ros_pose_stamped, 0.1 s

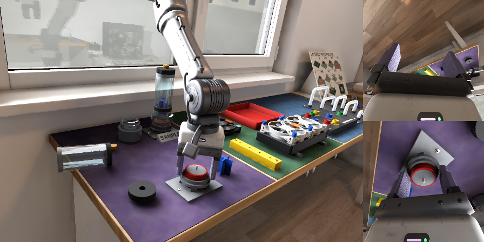R 221 -163 45, 0 0 -100, 1 -100 0, 65. L 522 164 284, 0 0 -100, 0 -100 0, 94. Base. Camera 752 -178 360, -93 -6 -36, -10 99 10
right_pose: {position: {x: 0.2212, y: -0.1630, z: 0.0449}, orientation: {x: 1.000, y: 0.003, z: 0.000, w: 0.000}}
right_gripper: {position: 0.0648}
left_pose: {position: {x: 0.5217, y: 0.1644, z: 0.2836}, orientation: {x: -1.000, y: 0.000, z: 0.000, w: 0.000}}
left_gripper: {position: 0.0940}
base: {forward: 0.0000, left: 0.0000, turn_left: 0.000}

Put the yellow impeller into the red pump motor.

right_pose: {position: {x: 0.2124, y: -0.1611, z: 0.0694}, orientation: {x: 1.000, y: -0.014, z: -0.002, w: 0.000}}
right_gripper: {position: 0.0588}
left_pose: {position: {x: 0.5217, y: 0.1644, z: 0.2837}, orientation: {x: -1.000, y: 0.000, z: 0.000, w: 0.000}}
base: {forward: 0.0000, left: -0.0001, turn_left: 0.000}
